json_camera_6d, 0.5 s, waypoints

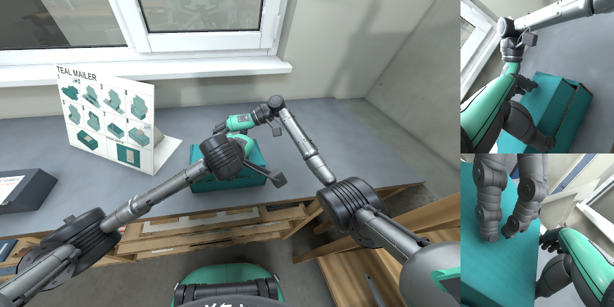R -10 -40 596, -36 61 71, -93 -14 -35, 80, tips 15 -1 124, 21 95 125, 4 94 125, -12 95 122, -28 94 107. L 32 26 469, -6 49 87, -42 78 -47, 96, tips 13 8 122, 23 -104 125, 4 -106 125, -13 -107 122, -28 -105 102. Base. Head -4 40. Camera 1256, 1 -64 -76
{"right": {"position": [-0.010, -0.040, 0.596], "rotation": [0.107, 0.782, -0.614, -0.927, -0.145, -0.347], "gripper": 0.080, "thumb": [0.015, -0.001, 0.124], "index": [0.021, 0.095, 0.125], "middle": [0.004, 0.094, 0.125], "ring": [-0.012, 0.095, 0.122], "little": [-0.028, 0.094, 0.107]}, "left": {"position": [0.032, 0.026, 0.469], "rotation": [0.905, 0.394, -0.162, -0.422, 0.777, -0.467], "gripper": 0.096, "thumb": [0.013, 0.008, 0.122], "index": [0.023, -0.104, 0.125], "middle": [0.004, -0.106, 0.125], "ring": [-0.013, -0.107, 0.122], "little": [-0.028, -0.105, 0.102]}, "base": [0.000, 0.000, 0.000], "head": [-0.061, 0.707]}

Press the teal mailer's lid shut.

{"right": {"position": [-0.011, -0.040, 0.596], "rotation": [0.107, 0.782, -0.614, -0.927, -0.144, -0.346], "gripper": 0.080, "thumb": [0.016, 0.000, 0.124], "index": [0.021, 0.094, 0.125], "middle": [0.004, 0.094, 0.125], "ring": [-0.012, 0.095, 0.122], "little": [-0.028, 0.095, 0.107]}, "left": {"position": [0.005, 0.036, 0.429], "rotation": [0.925, 0.299, -0.234, -0.378, 0.777, -0.504], "gripper": 0.096, "thumb": [0.015, 0.012, 0.123], "index": [0.022, -0.106, 0.124], "middle": [0.004, -0.106, 0.125], "ring": [-0.013, -0.107, 0.122], "little": [-0.028, -0.104, 0.103]}, "base": [0.000, 0.000, 0.000], "head": [-0.061, 0.707]}
